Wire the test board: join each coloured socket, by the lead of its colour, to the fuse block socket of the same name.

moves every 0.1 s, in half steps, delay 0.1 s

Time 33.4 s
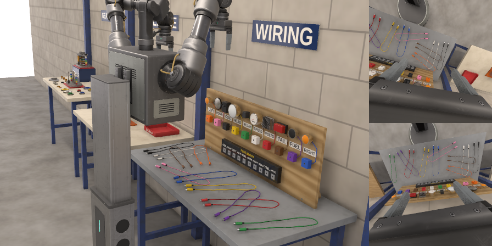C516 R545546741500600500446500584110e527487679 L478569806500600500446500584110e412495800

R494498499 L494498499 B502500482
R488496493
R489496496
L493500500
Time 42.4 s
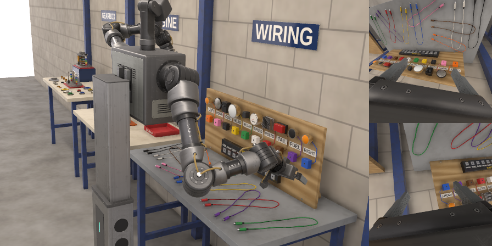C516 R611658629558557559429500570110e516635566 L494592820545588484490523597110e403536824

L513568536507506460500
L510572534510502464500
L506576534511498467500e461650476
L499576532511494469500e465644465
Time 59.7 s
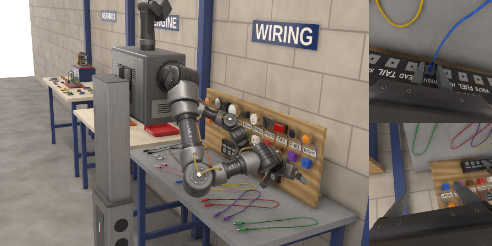C516 R611658629558557559429500570110e516635566 L595699758543587524452500588030e508619767

L492490498e496496514
L482480491e487502525
L466470482e477510535
L444462481501502498500e462518547
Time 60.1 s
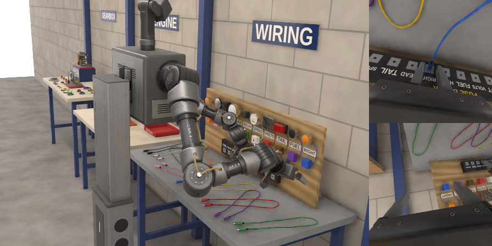C516 R611658629558557559429500570110e516635566 L593697756543587524452500588030e507618770

L425458485501506498500
L408464498501510498500
L397474516502514497500
L393484534502518497500
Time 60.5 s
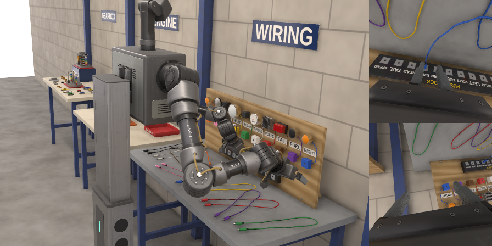C516 R611658629558557559429500570110e516635566 L578689754545586522456500590030e497623780

L397490548500522496500e405500597
L400490562501524494500e400480605
L409492571501524494500
L411492579501526494500
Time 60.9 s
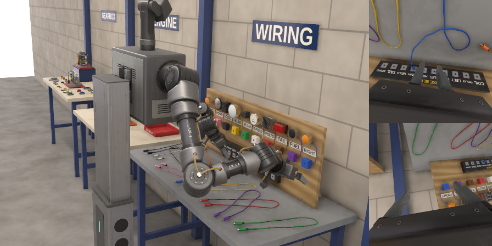C516 R611658629558557559429500570110e516635566 L558686764552584517469500595030e479624798

L415492580501526494500
L415492580502526492500
L413492576501526491500e372446566
L409492571500526493500e373442552
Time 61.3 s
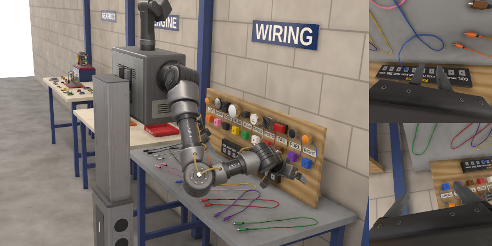C516 R611658629558557559429500570110e516635566 L541685780558581508486500599030e455616816

L405492569500526493500e376442540
L404494566500524493500
L403494565500524493500
L403494568500524493500
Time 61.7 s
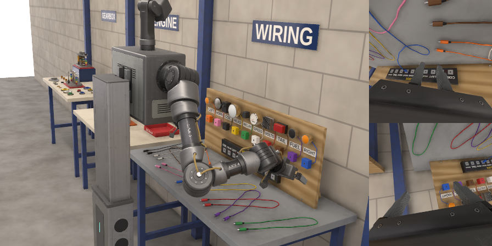C516 R611658629558557559429500570110e516635566 L523683793562579498503500600030e431605825

L403494568500526493500
L402496567500526493500
L403496565497524493500
L403498565497524493500
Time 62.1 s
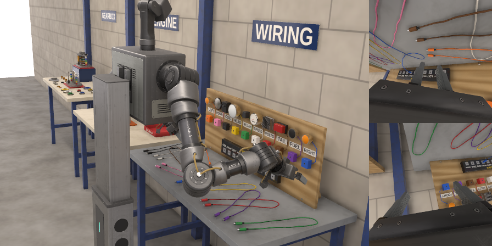C516 R611658629558557559429500570110e516635566 L504682806564575487521500598030e412593827

L403498565497524493500
L407498561497524493500
L418498556497522493500
L436498541498516496500
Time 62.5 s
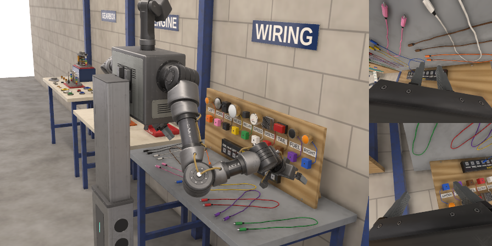C516 R611658629558557559429500570110e516635566 L485682819565572475536500593030e401583826

L454500531499512497500
L476500516
L491500507
hold
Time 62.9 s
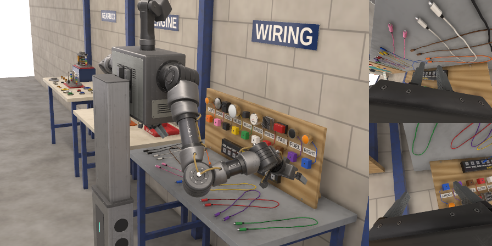C516 R611658629558557559429500570110e516635566 L477682825564571470543500591030e399580825

hold
B500500499
B499500493
B496500482
B493500468
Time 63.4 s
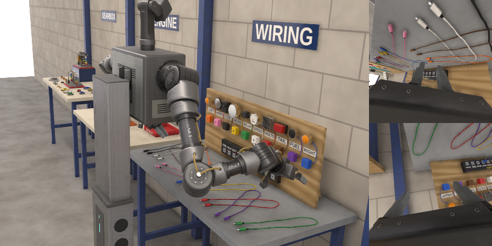C516 R610658628558557558429500571110e515635566 L478682825564571470543500590030e399580826

R499500495 B490500455
R497500493 L500498496 B488501444
B486501435
B485501429
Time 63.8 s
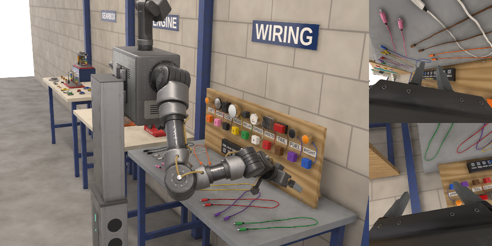C516 R600658607565557551438500579110e498635557 L493682819559571462554500584030e415580829

R498498499 L502500501500502500500 B484501426
L502500501 B483501421
B483501423
B484501426
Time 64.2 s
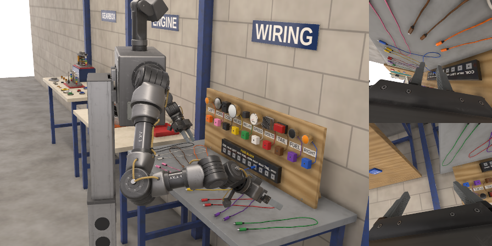C516 R575658574574557535457500590110e465635547 L517682804549571450571500570030e444580831

B485501432
B487501438
B489501448
R503500502 B491501459
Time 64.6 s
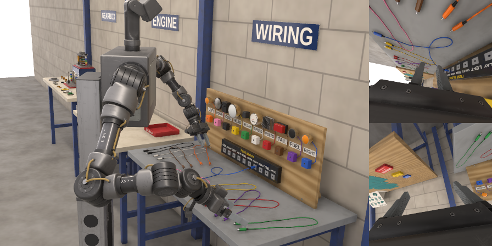C516 R546658548580556520476500597110e433635545 L536681785538571441584500554030e470580827

L499500502 B494500472
R503500502 B497500486
L498502503500498500500
R503500502
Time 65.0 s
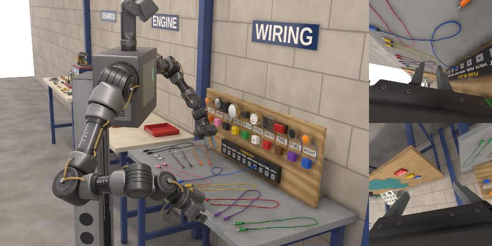C516 R532658539582556512485500599110e419635546 L543681776533571438589500546030e481580824

hold
hold
hold
L496500495500504500500
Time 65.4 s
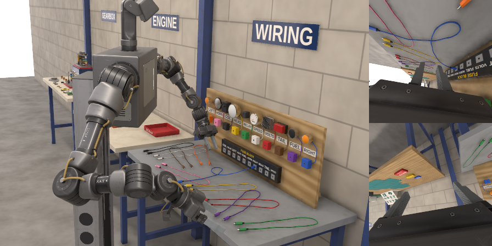C516 R533658540582557512485500599110e419635546 L543682776533571438588500547030e481580824

L491500492500510500500
L483500485500518500500
L476502478502526501500
L467504469502536501500
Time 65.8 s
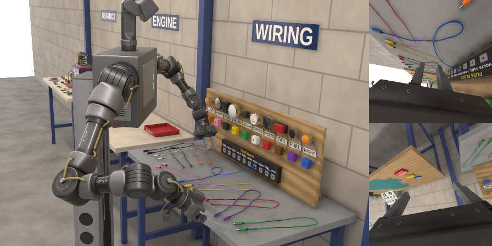C516 R533658540582557512485500599110e419635546 L541682775529571436591500541030e481580823

L462504463502542501500
L460504462502542501500
L459508464502542501500
L461508465503544499500
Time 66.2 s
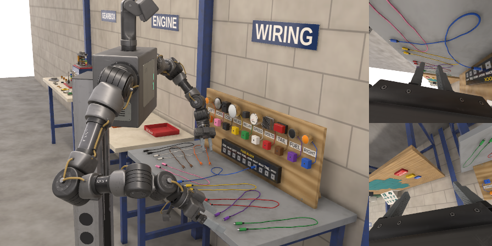C516 R533658540582557512485500599110e419635546 L534683768512572431599500517030e484582822

L461510465503544499500
L459510464502542501500
L459512464502542501500
L461514465503544499500
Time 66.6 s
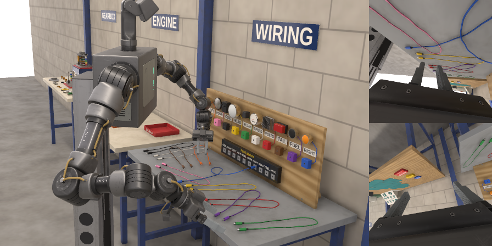C516 R533658540582557512485500599110e419635546 L526685761492573432599500488030e490586820

L461516465503544499500
L461516465503542499500
L461516465503542499500
L459518464503544499500
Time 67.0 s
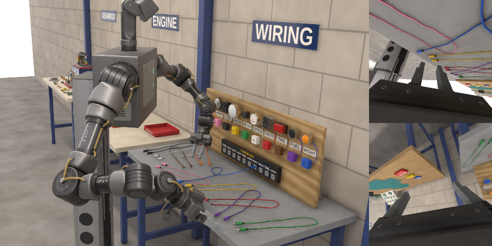C516 R533658540582557512485500599110e419635546 L519687754473574438592499460030e496590816

L461518465503544499500
L459518464503544499500e548524463
L461520465502542501500e547524460
L459520464502542501500e546526458
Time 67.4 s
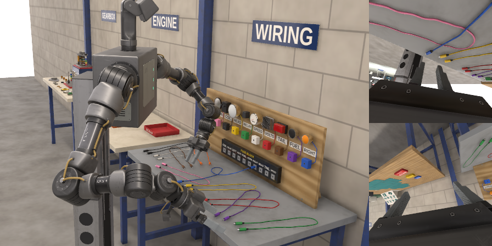C516 R533658540582557512485500599110e419635546 L511691747457575450576500435030e505595810

L461522465501542498500
L461522465501542498500
L462524466501542498500
L466526471501536498500
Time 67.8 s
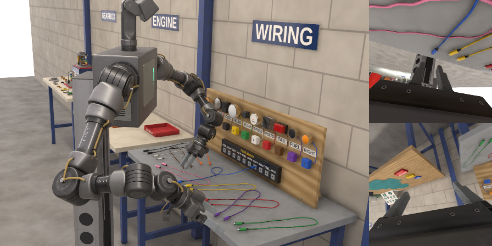C516 R533658540582557512485500599110e419635546 L503695740445576465554500416030e513601801

L473528475501530498500
L480526483501520498500
L490520489501512498500
L495512497
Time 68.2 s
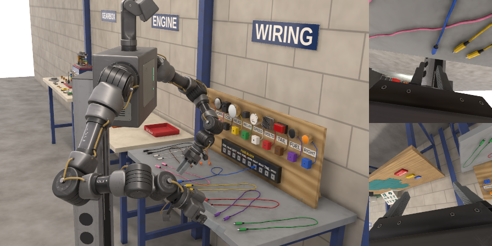C516 R533658539582557512485500599110e419635546 L497700735440577477535500406030e519607792

hold
hold
hold
L502506501
L503514502499500502500
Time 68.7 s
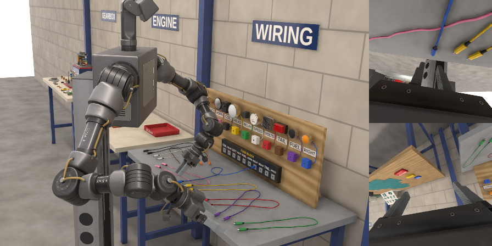C516 R533658540582557512485500599110e419635546 L496702735440577479533500406030e519608791

L508526502
L511534502
L509538501500498500500
L506534501
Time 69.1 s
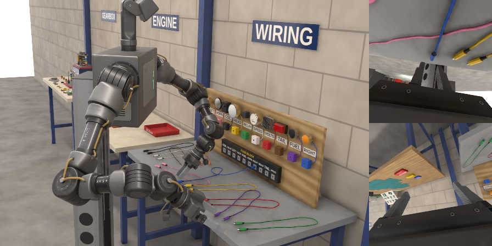C516 R533658540582557512485500599110e419635546 L498707735439576479533500406030e520611788

L503524502
L502514501
L500508500
hold
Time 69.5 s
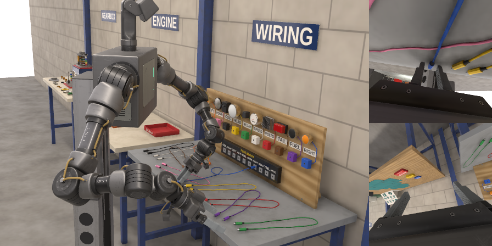C516 R533658540582557512485500599110e419635546 L499712735439576478534500406030e520613786

L500500500
hold
hold
L500500500500500500470
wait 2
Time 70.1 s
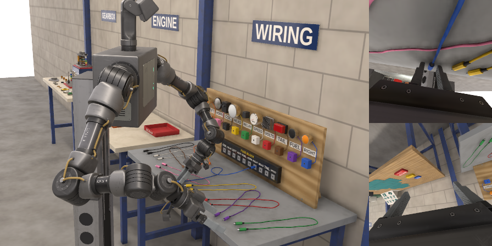C516 R533658540582557512485500599110e419635546 L499712735439576478534500406030e520614786

hold
hold
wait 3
L500490500
L500480500
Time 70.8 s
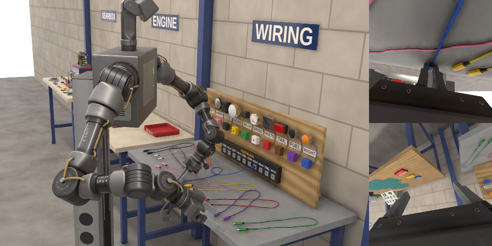C516 R533658540582557512485500599110e419635546 L499712735439576478534500406012e520614786

L503462499500498500500
L507448497500494500500
L516440493502488501500
L526440488502480501500
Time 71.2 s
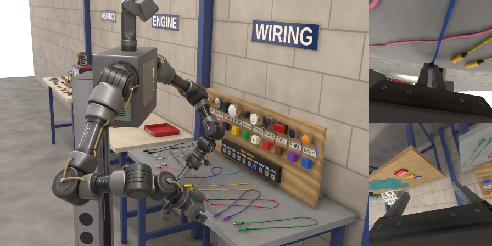C516 R533658540582557512485500599110e419635546 L499706735440577477535500406012e519610789

L539450481503470502500
L548462478503464502500
L555470475503458502500
L556474473502458504500
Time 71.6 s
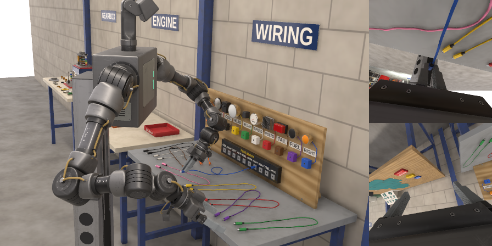C516 R533658539582557512485500599110e419635546 L506696732444577469552502414012e518605794

L554474472504458505500e497486512
L556474473505458503500e497486512
L556474473503458502500e495488513
L556476473502456504500
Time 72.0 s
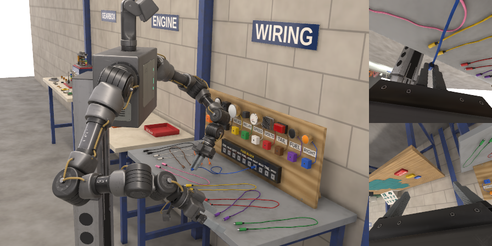C516 R533658540582557512485500599110e419635546 L517690726453577456574506433012e518602797

L556476473502456504500
L554476472502458504500
L553476474502458504500
L555478475502458504500
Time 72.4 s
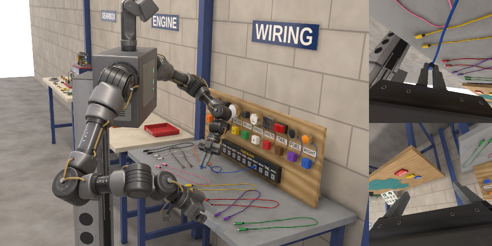C516 R533658540582557512485500599110e419635546 L528686721466577446590509457012e516601799

L558478474502456504500
L556478473500458504500
L556480473500458504500
L555480475500458504500
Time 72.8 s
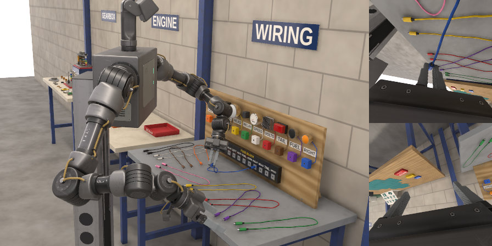C516 R533658539582557512485500599110e419635546 L539681716480577439598513485012e515601800

L556480473501458505500
L556480473500458504500
L556482473500458504500
L555482475500458504500
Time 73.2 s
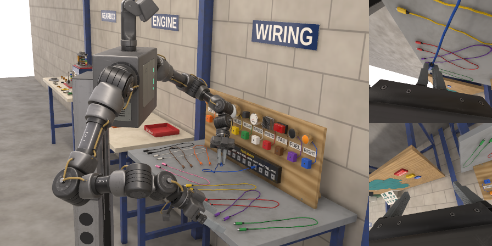C516 R533658540582557512485500599110e419635546 L550677710496576436598517513012e515602799

L556482473500458504500
L555484475498458503500e510506487
L555482475498456503500
L556482473498456503500
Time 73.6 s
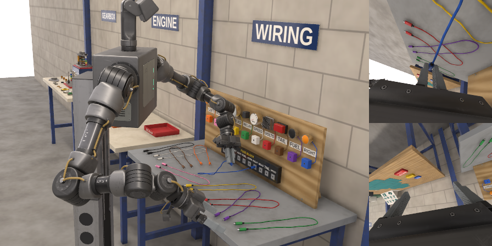C516 R533658540582557512485500599110e419635546 L561674705512576436589520540012e516604797

L554484472498458503500
L555486475498458503500
L555486475496456502500
L555486475496458502500
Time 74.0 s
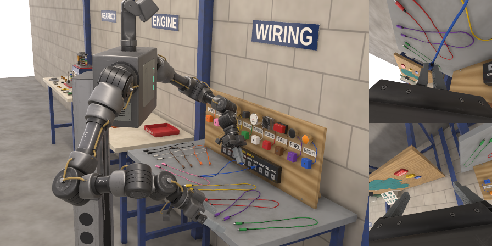C516 R533658540582557512485500599110e419635546 L572671700528576441573523564012e519607792

L556488473496458502500
L558486474496458502500
L556488473496456502500
L555488475496456502500
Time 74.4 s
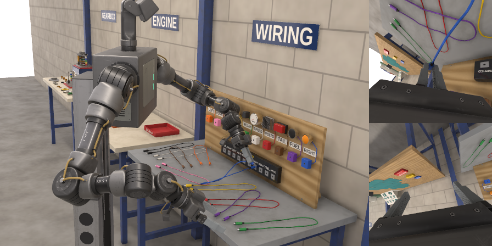C516 R533658540582557512485500599110e419635546 L583668695542575449552526581012e523610785

L553490474496458500500e528510449
L554490476496458500500
L553490474496458500500
L551492472496458500500
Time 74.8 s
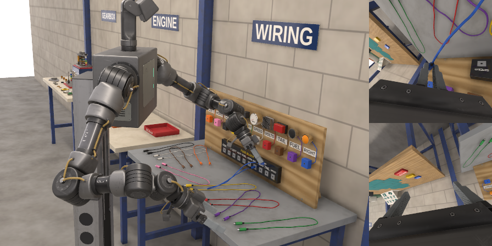C516 R533658539582557512485500599110e419635546 L594666690555574461526529592012e528612775

L550494471496458500500
L550492471496456500500
L550492471496456500500
L550494471496458500500
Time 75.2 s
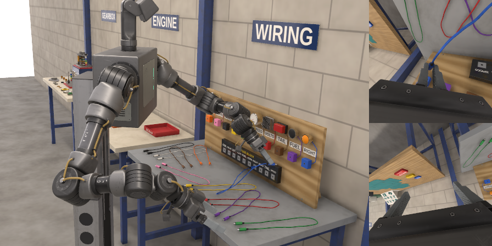C516 R533658540582557512485500599110e419635546 L604665684564573476498533595012e533616762

L553494474497458498500
L557496476497458498500e523490418
L563496484497462498500
L569498490498466496500
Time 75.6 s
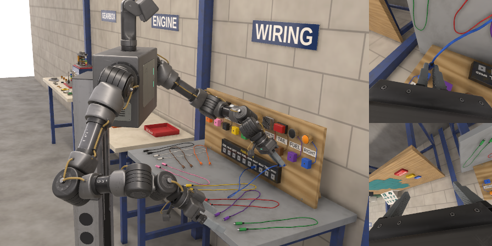C516 R533658540582557512485500599110e419635546 L614664679568573493472535589012e537616745

L569500497498474496500
L563502503499484497500
L547502507498492499500
L533500508
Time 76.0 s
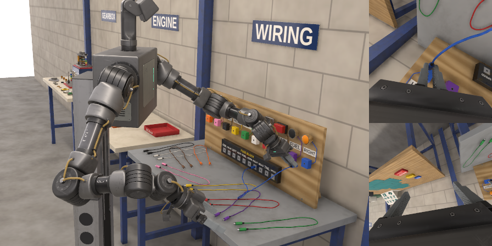C516 R533658539582557512485500599110e419635546 L627664677570572505456537582012e541611732

L516500505
hold
hold
hold
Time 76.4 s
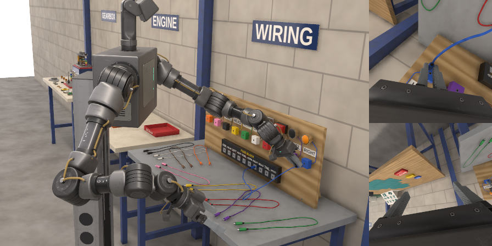C516 R533658540582557512485500599110e419635546 L632664678570571506455538581012e542610729

L504498505501500498500
L507498511502500497500
L512496519503500495500
L514496523503498495500
L518496520
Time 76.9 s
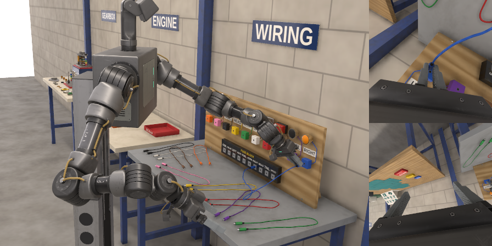C516 R533658539582557512485500599110e419635546 L633664680571570507456537582012e542609730

L520498514
L521498512
L525498513
L527498514
